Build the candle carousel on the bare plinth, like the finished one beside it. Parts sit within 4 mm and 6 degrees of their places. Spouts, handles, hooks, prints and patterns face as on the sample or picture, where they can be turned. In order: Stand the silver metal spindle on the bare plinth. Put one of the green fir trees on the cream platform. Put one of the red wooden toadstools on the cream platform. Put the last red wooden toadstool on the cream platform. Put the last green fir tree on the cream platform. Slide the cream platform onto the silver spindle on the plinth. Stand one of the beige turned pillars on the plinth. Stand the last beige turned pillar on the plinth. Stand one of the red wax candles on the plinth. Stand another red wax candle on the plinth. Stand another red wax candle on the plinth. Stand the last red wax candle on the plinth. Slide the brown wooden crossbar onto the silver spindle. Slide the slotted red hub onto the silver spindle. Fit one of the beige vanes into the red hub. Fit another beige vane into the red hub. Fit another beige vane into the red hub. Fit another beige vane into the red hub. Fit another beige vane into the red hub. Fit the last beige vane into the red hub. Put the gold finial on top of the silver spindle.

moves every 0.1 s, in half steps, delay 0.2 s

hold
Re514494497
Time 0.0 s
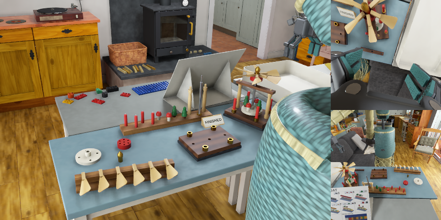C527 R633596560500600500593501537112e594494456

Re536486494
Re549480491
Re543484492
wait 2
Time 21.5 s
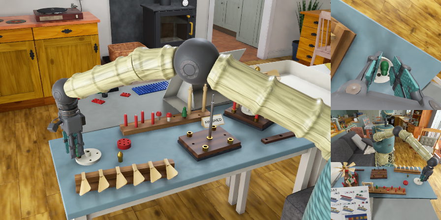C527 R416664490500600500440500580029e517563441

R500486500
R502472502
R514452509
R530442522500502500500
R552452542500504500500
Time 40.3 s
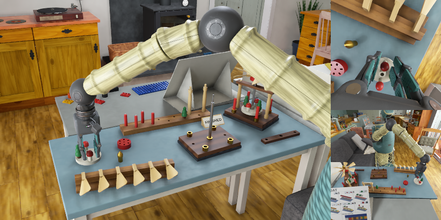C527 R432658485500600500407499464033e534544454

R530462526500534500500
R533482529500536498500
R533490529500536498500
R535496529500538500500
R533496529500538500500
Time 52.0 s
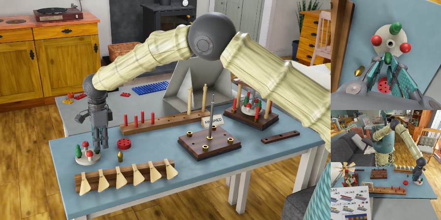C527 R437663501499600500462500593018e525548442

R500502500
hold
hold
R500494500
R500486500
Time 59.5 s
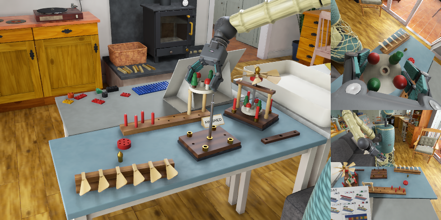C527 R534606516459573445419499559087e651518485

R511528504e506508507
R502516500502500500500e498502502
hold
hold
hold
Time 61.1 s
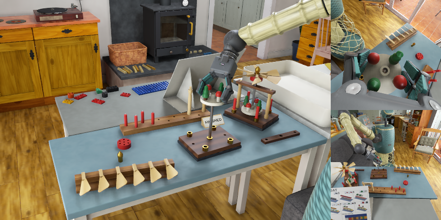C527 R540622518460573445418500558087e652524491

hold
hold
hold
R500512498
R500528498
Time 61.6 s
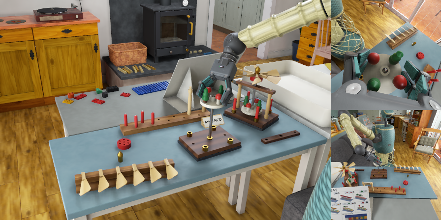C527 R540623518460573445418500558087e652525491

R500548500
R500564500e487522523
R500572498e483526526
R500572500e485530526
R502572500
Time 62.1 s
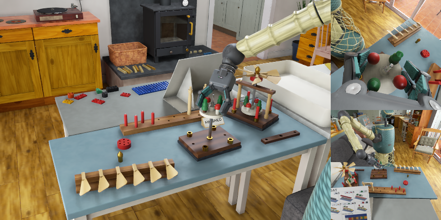C527 R540637518461573444418500558087e649530497

R502570498
R500564498
R500556498
R500538498
R500522498
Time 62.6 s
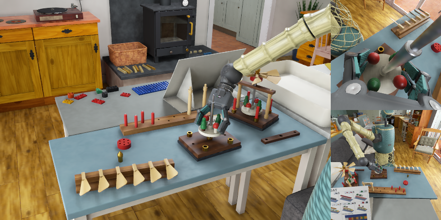C527 R540656518460573445418500558087e646539504

R500516498
R500516500
R500510500
hold
hold
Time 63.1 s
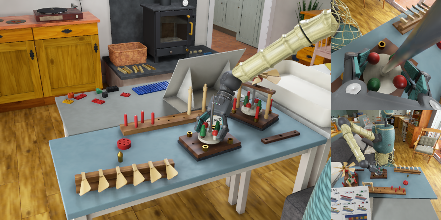C527 R540661518460573445419499558087e645542506

R500502498500500500518
hold
hold
hold
hold
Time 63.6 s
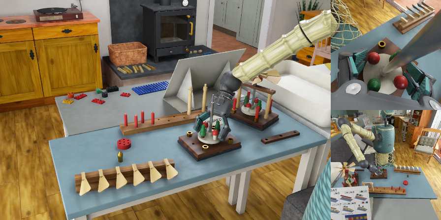C527 R540661518460573445419499558106e645542506

hold
R500490500
R500478500
R500456498e502474483
R500432498
R498410498
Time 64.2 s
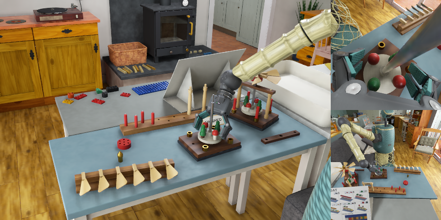C527 R540658518460573445419499558106e646539504

R500398498
R500392498e517450457
R500390498e513452458
R498392500e514456460
R499392504502500498500
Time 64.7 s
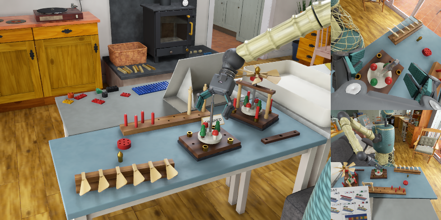C527 R540632518460574445419499558106e651526493

R499400523505502495500
R499414549512504491500
R500426572517508486460
R502434584521510483460
R503438587523510483460
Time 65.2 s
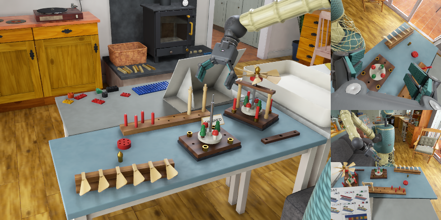C527 R540605525463579452420499560106e648515482

R501438588522510481460e433472474
R502438590522510481470e425476478
R502440590522510481500
R503440587522510479500
R503440587522510479500
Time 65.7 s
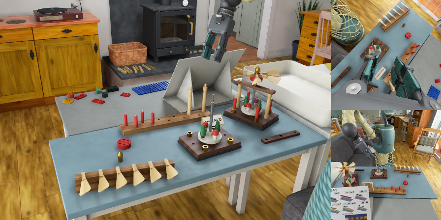C527 R541587550474592472426500568033e631508476

R502438590522510479500
R502438590522510479500
R503454585520510479500
R502482582518508480500
R502526563515506484500
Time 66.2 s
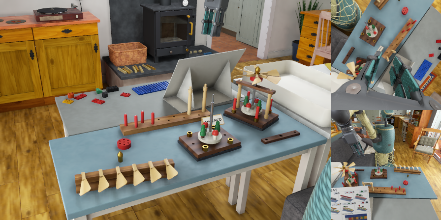C527 R542570574491599492433500574033e610511478

R501576531508504492500
R501604506
R502610500
R500610500
R500608500e493516514
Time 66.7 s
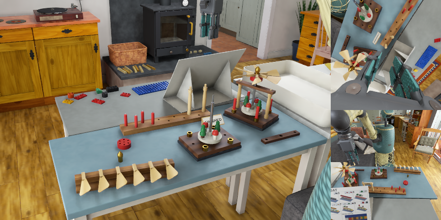C527 R543585585500600500436500577033e605516482

R502606498e489518517
R500606498
R500602498
R500596498
R500574498
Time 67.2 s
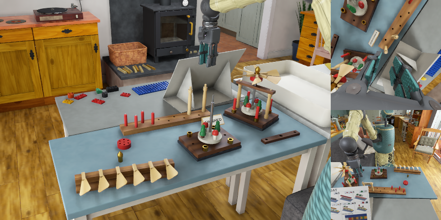C527 R542615585500600500436500577033e603522487

R500548498
R500524498500500500500
hold
hold
hold
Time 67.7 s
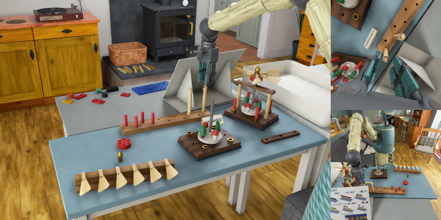C527 R542631585500600500436500577033e601526491

hold
R500508500
R502520500
R502534498
R500542498
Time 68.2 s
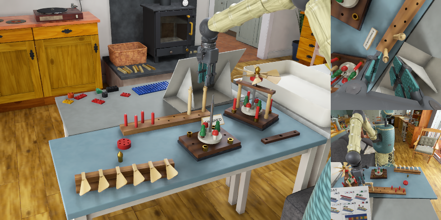C527 R543633585500600500436500577033e601526491

R498536500
R500524500
R500510498
R500502498
hold
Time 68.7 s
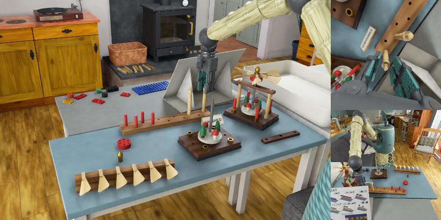C527 R543641585500600500436500577033e600529493

R500498498500500500467
hold
hold
hold
hold
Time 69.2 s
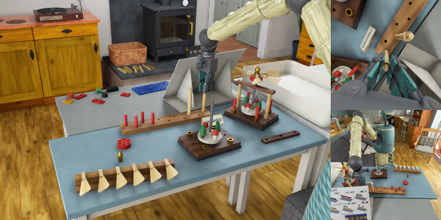C527 R543641585500600500436500577014e600529493

hold
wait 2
R500488500
R500472500
R500448498
R501430494
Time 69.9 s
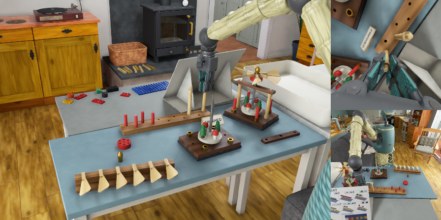C527 R543638585500600500436500577014e601529493

R506424474500502500500
R513436450500506500500
R520466426500510500500e516440443
R523496411500512498500e513440440
R526510404500512498500e518446441
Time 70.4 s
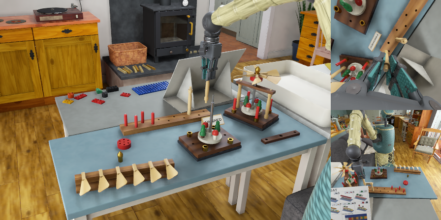C527 R545623575499600500440499580014e606516482

R528512404498512500500e518450443
R528512404498514500500e516454441
R525512402498514498500
R525512402498512498500
R526512406500512500500
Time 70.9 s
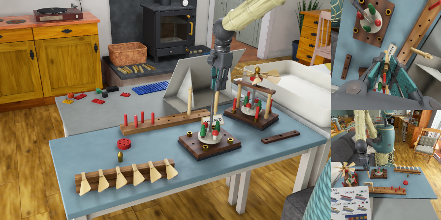C527 R553626548500600500450499587014e610502465

R524518417500510500500
R518524433498508498500
R510526463498506498500
R504524489
R500514498
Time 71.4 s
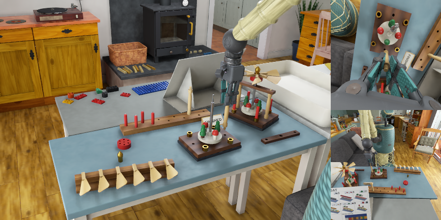C527 R559632529500600500458500591014e611495454

hold
R500500498
hold
hold
hold
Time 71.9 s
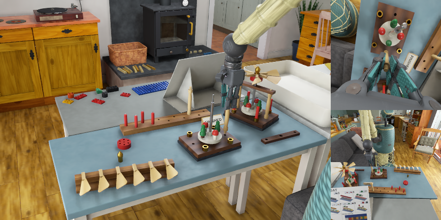C527 R559634528500600500458500591014e611496455

R500502500
R500508500
R500512500
R500514500
R500518498
R500526498
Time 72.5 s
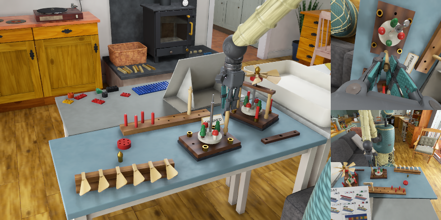C527 R559636529500600500458500591014e610497457

R500530500
R500528500
R502524500
hold
hold
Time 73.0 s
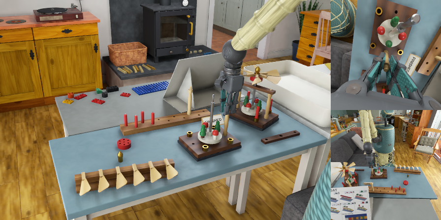C527 R558639528500600501458500591014e609498459

R502514500
R500504498500500500516
R500502498
hold
R500498500
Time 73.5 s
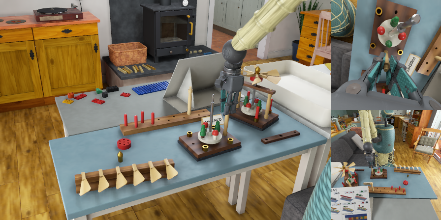C527 R558640528500600500458500591020e609498458

R500496500
R500484500
R500468500
R498442502e512484473
R490426510e512482471
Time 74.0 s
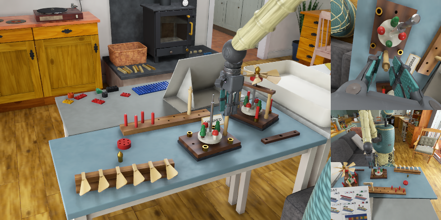C527 R558637529500600500458500591030e610497457

R470440540e494500501
R452468570500500500503e471524535
R440494589
R437502592
R438504590500500500500
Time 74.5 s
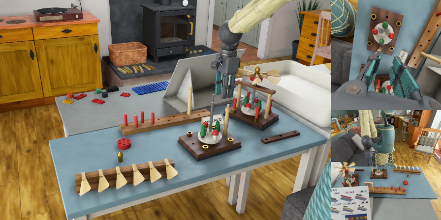C527 R551624540500600500458500591033e606499460

R438504590
R437506592
R438508590
R445512582
R452518570
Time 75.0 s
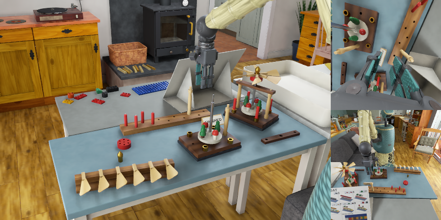C527 R534625565500600499458501591033e593516478

R470524541e467542528
R489528515
R498516500
hold
hold
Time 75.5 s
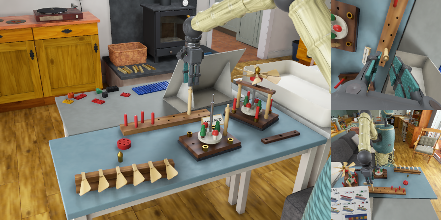C527 R525630577500600499458501591033e586526485

R500510500
R500522500
R500534498
R500542498
R500536500
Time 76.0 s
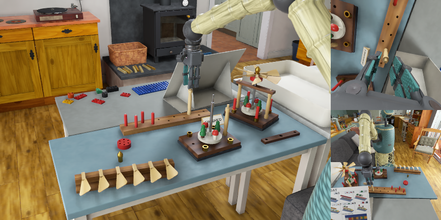C527 R525634578500600500458500591033e585527486

R500526500
hold
R500502498
R500498498500500500467
hold
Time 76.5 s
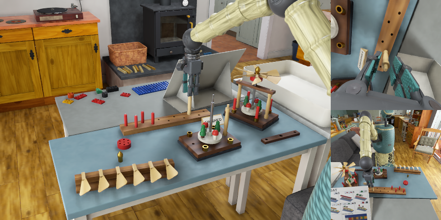C527 R525641578500600500458500591033e585529488

hold
hold
hold
hold
R500486498
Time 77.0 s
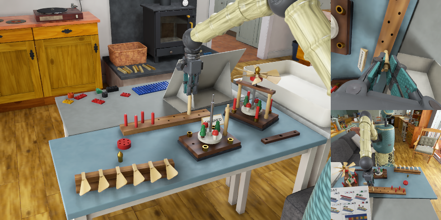C527 R525641578500600500458500591014e585530488

R500468498
R500440498
R501420494
R500426465500508500500
R499448431500516500500
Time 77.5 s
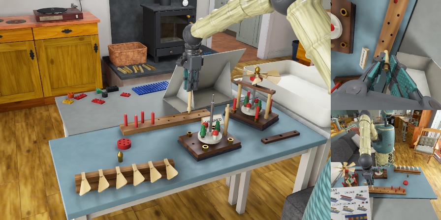C527 R525632577500600500458500591014e587525485

R500476406500520500500
R499498394500524498500e489444425
R500510391500524498500e483450422
R498512392498524498500e485454423
R500512389498524500500e485458425
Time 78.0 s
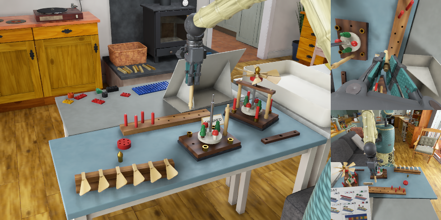C527 R525624555500600501475499597014e586509465

R500512391498524500500
R498510392498524500500
R499512394498524500500
R499516402500522498500
R498520418500518498500
